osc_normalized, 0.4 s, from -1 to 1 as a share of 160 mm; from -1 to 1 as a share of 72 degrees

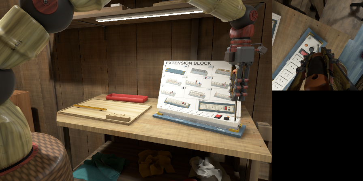R 708 -375 956, 0 0 -100, -72 -70 0, 26. Base. Camera -48 -530 1130, 74 64 -21, 65 -76 -2

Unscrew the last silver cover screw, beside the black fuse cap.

[-0.002, -0.003, 0.000, 0.001, -0.002, 0.037, 1.00, 0.000, 0.000, 0.000]
